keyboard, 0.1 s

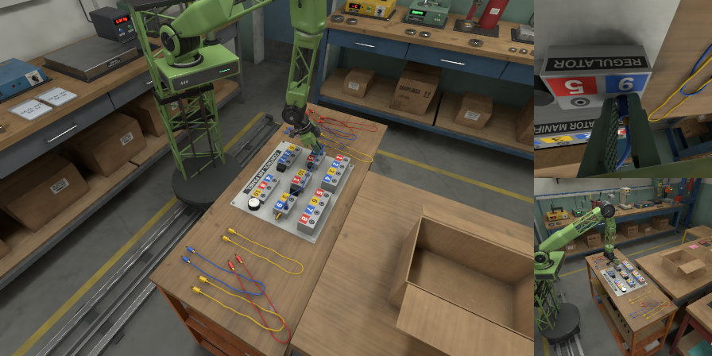R 232 836 935, 53 84 -10, 20 -1 98, 13. Base. Camera 883, 0 73 68, 100 0 0

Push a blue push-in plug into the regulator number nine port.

> z13
